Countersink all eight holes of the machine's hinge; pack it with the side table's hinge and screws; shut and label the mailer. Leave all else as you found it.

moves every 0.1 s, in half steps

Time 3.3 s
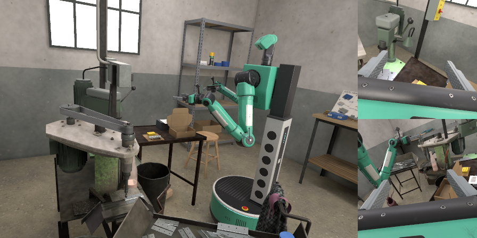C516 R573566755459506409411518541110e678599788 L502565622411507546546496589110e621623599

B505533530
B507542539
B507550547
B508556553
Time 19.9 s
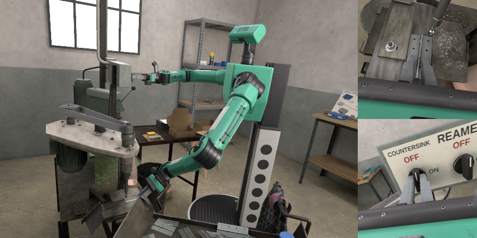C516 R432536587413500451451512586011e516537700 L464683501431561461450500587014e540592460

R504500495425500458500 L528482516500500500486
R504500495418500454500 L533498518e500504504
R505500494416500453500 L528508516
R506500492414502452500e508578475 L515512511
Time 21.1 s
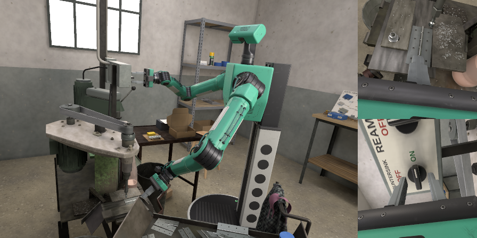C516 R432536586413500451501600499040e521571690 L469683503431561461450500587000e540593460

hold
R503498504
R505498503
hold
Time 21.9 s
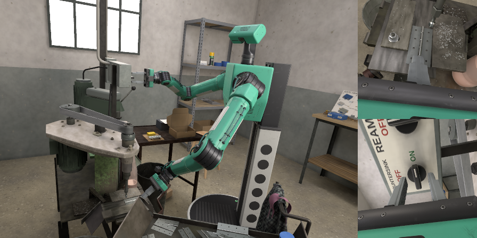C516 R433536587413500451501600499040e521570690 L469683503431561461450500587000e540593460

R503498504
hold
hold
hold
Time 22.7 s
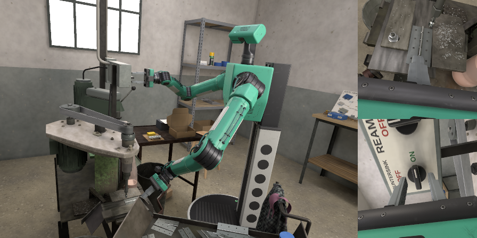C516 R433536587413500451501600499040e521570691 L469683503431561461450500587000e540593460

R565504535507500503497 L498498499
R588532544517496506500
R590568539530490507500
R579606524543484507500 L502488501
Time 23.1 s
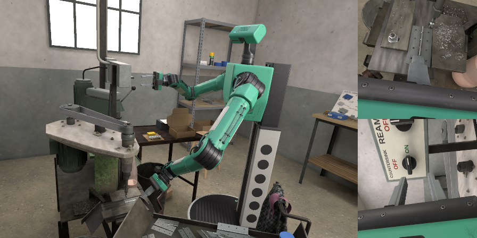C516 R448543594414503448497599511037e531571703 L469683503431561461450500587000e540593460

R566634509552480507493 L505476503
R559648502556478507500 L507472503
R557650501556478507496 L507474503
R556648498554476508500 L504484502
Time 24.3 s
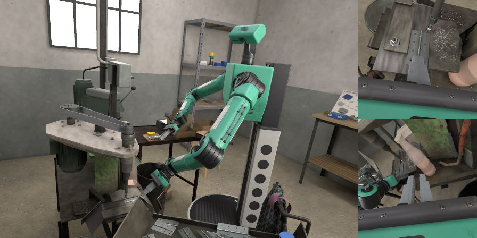C516 R482633581445549433445539574010e534576703 L470678504431561461450500587000e540591458

R547628429532458513500
R545626428530458512500
R544626430530458512496
R544628430530458512500
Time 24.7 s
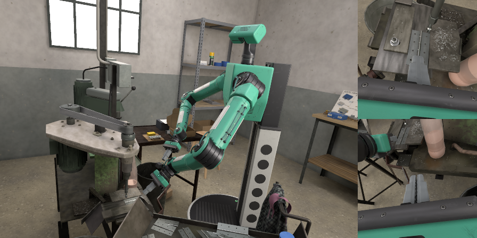C516 R491657567458558430424519562002e524582684 L470678504431561461450500587000e540591458

R543622434530460512495
R536602444526466510500
R526576459521474508500
R515542478512484503500
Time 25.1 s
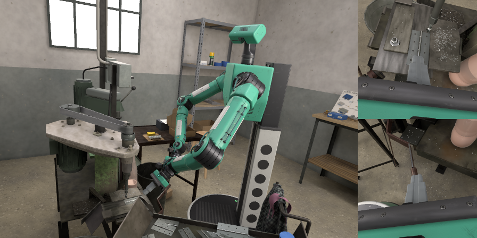C516 R499681554472569433409502541000e518585661 L470678504431561461450500587000e540591458

R507512494
hold
hold
hold
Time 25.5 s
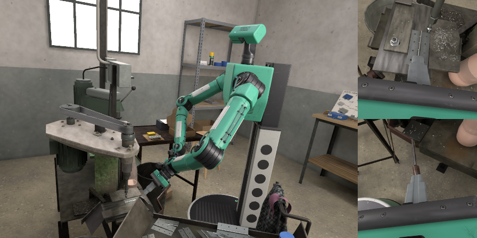C516 R500685552474571434407500537000e517585659 L470678504431561461450500587000e540591458

hold
hold
hold
hold
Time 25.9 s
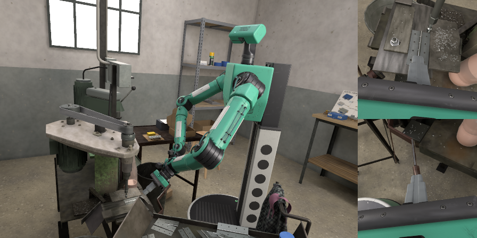C516 R500685552474571434407500537000e517585659 L470678504431561461450500587000e540591458

hold
hold
hold
hold
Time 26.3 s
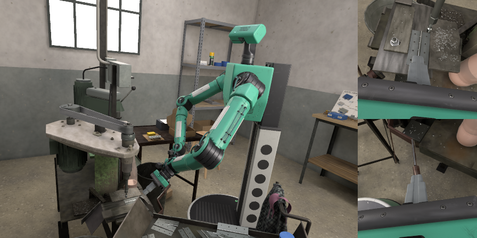C516 R500685552474571434407500537000e517585659 L470678504431561461450500587000e540591458

hold
R503510493
R505524485
R506534487500498500500
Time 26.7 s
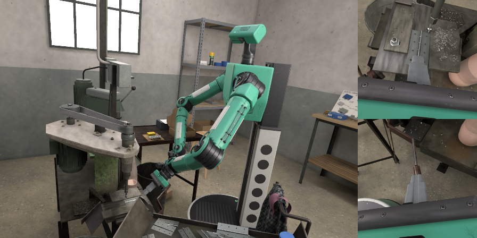C516 R500686551474571434407500537000e518587657 L470678504431561461450500587000e540591458

R504540497
R502544505
R503548504
R502554501
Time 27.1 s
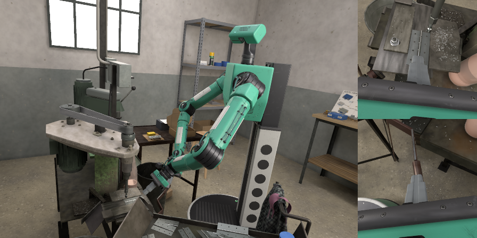C516 R501696550475570434407500536000e524594654 L470678504431561461450500587000e540591458

R503560499
R503556499
R503546499
R503534499
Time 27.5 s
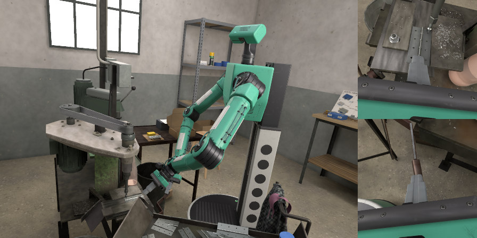C516 R500706549474570433407500536000e532603650 L470678504431561461450500587000e540591458

R503528499
R503524499
R503522499
R503522499
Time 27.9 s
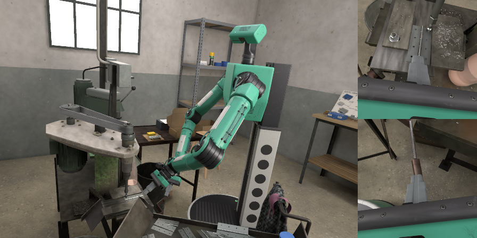C516 R500709549474570433407500536000e535605648 L470678504431561461450500587000e540591458

R503522499
hold
hold
hold
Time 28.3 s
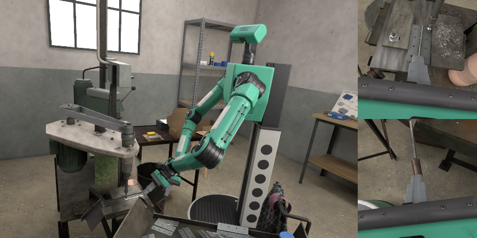C516 R500709549474569433407500536000e535606648 L470678504431561461450500587000e540591458

hold
hold
R503524499
R503528499
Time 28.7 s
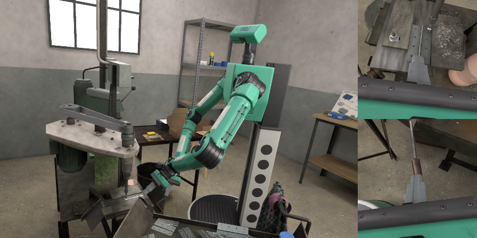C516 R500709549474569433407500536000e535606648 L470678504431561461450500587000e540591458

hold
hold
hold
hold
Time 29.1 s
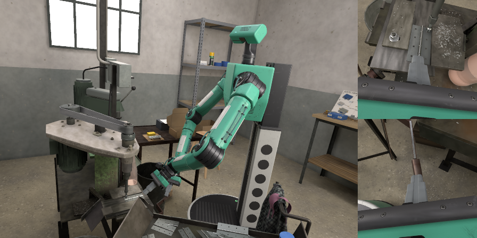C516 R500709549474569433407500536000e536606648 L470678504431561461450500587000e540591458

hold
R503516499
R504502502 L500500500
R502482505 L500504500
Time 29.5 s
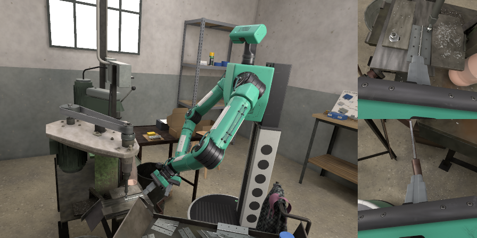C516 R500709549474570433407500536000e534605649 L470678504431561461450500587000e540591458

R503460508 L504508502
R503444508 L504514502
R502440505 L502520501
R502450501 L500518500
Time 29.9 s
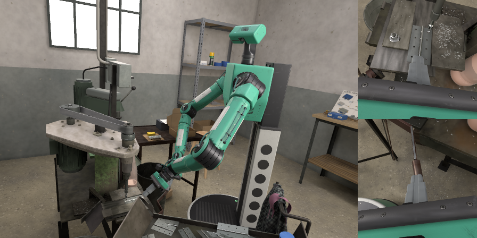C516 R501698550474571434407500536000e525595654 L470681504431561461450500587000e541593459

R500460500 L498514499
R500478500 L487508494
L478502490
L476498486
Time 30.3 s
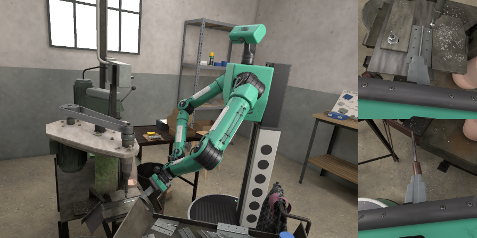C516 R500693550475571434407500536000e521590655 L467684502431561461450500587000e540593460

L479498488
L485498490
L491498496
hold
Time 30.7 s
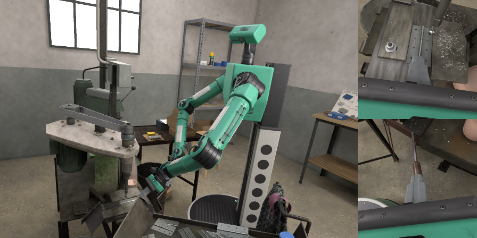C516 R501693550475571434407500536000e521590655 L464684500431561461450500587000e539593460

L500498500
hold
hold
hold
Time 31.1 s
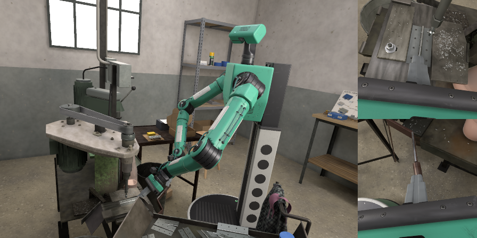C516 R501693550475571434407500536000e521590655 L464683500431561461450500587000e539592460

R502518501 L504486502
R502538501 L507474503
R504552500 L508470506
R503558499 L506476505
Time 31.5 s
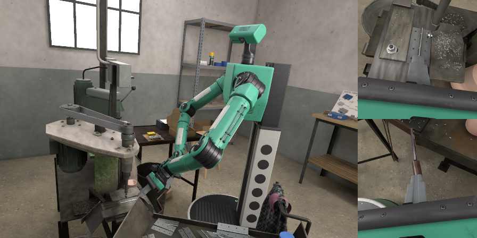C516 R500697550475570434407500536000e525596653 L464680501431561461450500587000e539591458

R503556499 L504486502
R504548497
R504538497
R504530497
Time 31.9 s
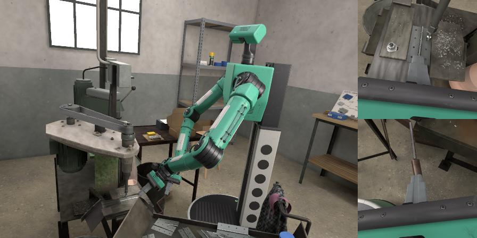C516 R500707549474570433407500536000e533603649 L465678501431561461450500587000e539590458

R504526497
R504528497
R504528497
R504528497
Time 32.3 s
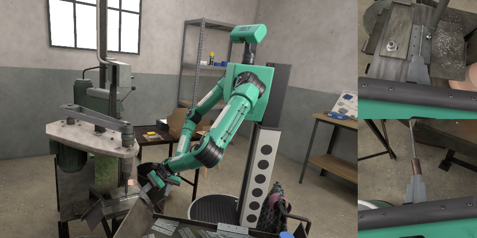C516 R500709549474569433407500536000e535605648 L465678501431561461450500587000e539590458

hold
hold
hold
hold
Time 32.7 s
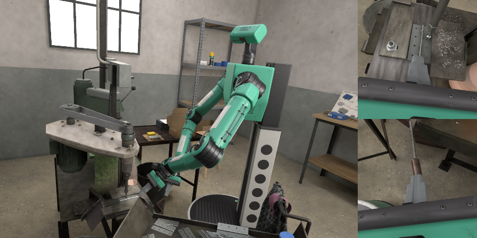C516 R500709549474569433407500536000e536606648 L465678501431561461450500587000e539590458

R504528497
hold
hold
hold
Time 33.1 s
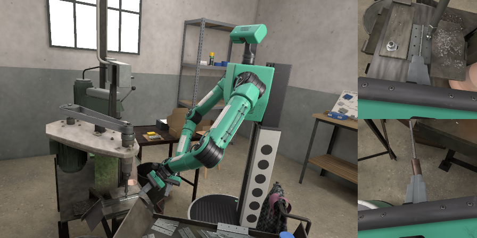C516 R500709549474569433407500536000e536606648 L465678501431561461450500587000e539590458

hold
L496500498
hold
hold
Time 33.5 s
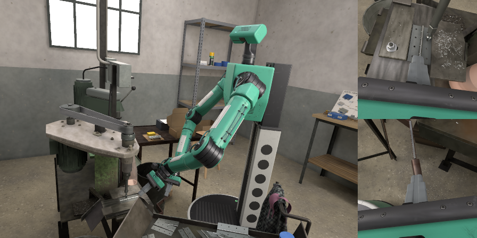C516 R500709549474569433407500536000e536606648 L465678501431561461450500587000e539590458

hold
R503516499
R504504502 L500502500
R505482504 L502506501
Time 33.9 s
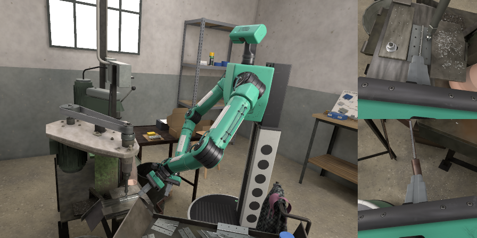C516 R500709549474570433407500536000e534605649 L465678501431561461450500587000e539591458

R504458506 L505510503501500498500
R504444506 L505516503
R503442504 L502520501
R502450501 L500520500
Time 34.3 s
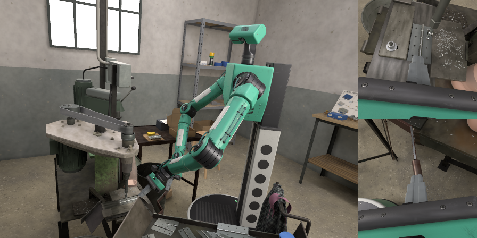C516 R501698550474571434407500536000e524594653 L465682501432562461450500587000e539592459

R502462501 L498514499
R503478499 L487508494
R501490498 L477502487
L476498486
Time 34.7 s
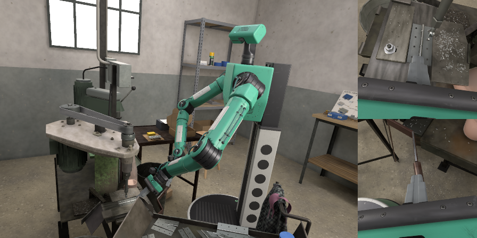C516 R501693550475571434407500536000e520590654 L463684500432562461450500587000e539592460

L479498488e487492505
L484498492
L489498495
hold
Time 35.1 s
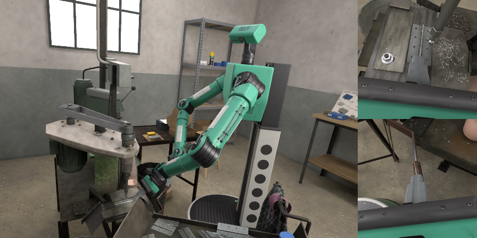C516 R501693550475571434407500536000e520590654 L458684497432562461450500587000e537591461

hold
hold
hold
hold
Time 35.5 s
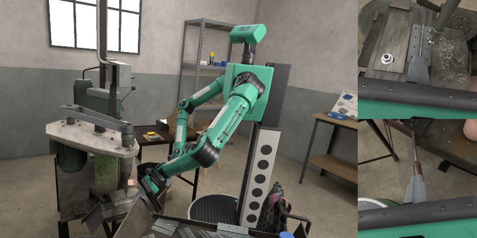C516 R501693550475571434407500536000e520590654 L458684497432562461450500587000e537591461

L504498502
hold
hold
hold
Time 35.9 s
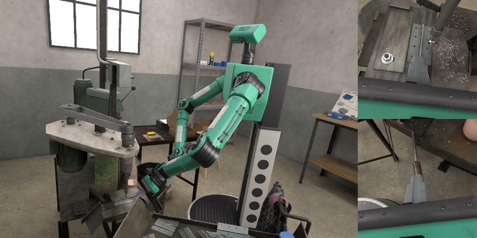C516 R501693550475571434407500536000e520590654 L459684497432562461450500587000e537591461

hold
R502518501 L504486502
R502538501 L507474503
R502550501 L507470503
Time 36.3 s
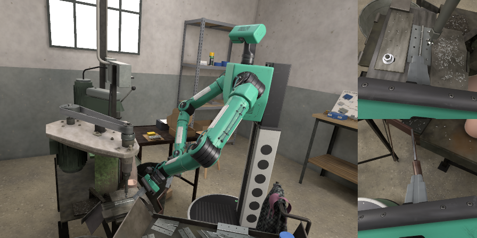C516 R501696550475571434407500536000e523593654 L459681497432562461450500587000e537590459

R503558499 L506476505
R501558498 L503486504
R501548498
R501538498
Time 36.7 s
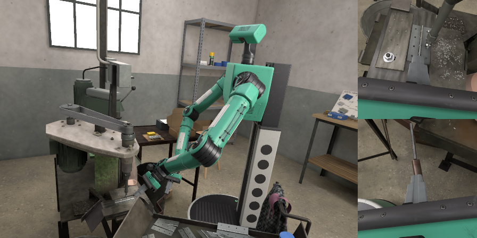C516 R500706549475570433407500536000e531602650 L460678498432562461450500587000e538589458

R503530499
R503526499
R503526499
R504528497
